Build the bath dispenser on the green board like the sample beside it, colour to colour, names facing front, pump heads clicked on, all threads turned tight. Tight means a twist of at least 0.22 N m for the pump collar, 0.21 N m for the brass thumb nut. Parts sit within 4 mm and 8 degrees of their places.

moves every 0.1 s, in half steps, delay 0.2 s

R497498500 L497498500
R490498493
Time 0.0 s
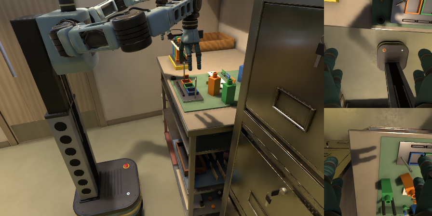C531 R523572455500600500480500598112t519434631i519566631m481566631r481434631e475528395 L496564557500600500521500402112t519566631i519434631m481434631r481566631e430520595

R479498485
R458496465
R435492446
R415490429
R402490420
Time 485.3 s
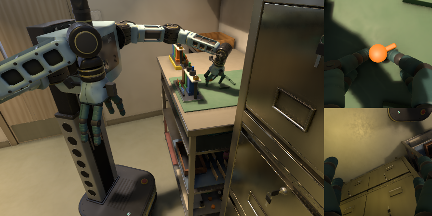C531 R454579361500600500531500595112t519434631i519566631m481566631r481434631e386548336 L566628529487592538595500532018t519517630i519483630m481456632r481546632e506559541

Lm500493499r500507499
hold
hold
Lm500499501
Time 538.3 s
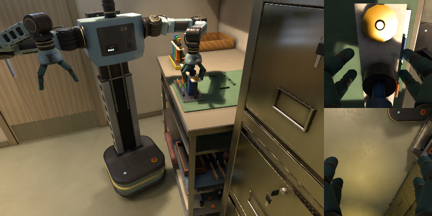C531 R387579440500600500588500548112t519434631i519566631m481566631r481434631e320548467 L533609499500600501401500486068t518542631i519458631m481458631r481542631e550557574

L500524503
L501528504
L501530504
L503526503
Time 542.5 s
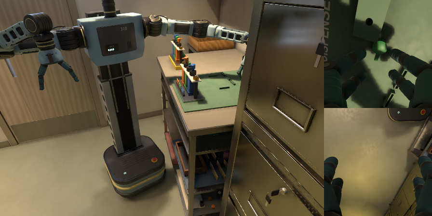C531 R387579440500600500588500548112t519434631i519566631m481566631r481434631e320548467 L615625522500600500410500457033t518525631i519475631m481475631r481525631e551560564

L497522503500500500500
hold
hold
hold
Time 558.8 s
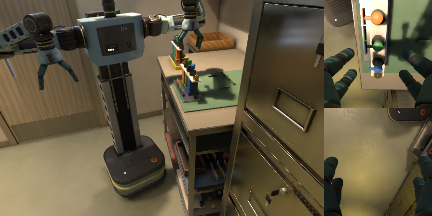C531 R387579440500600500588500548112t519434631i519566631m481566631r481434631e320548467 L530571514500600500599500514068t518542631i519458631m481458631r481542631e548549581

hold
hold
hold
hold
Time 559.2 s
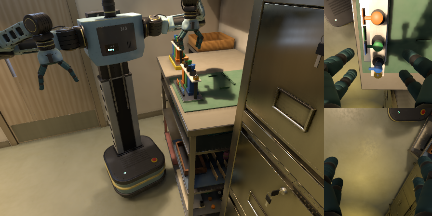C531 R387579440500600500588500548112t519434631i519566631m481566631r481434631e320548467 L530571514500600500599500514068t518542631i519458631m481458631r481542631e548549581

done
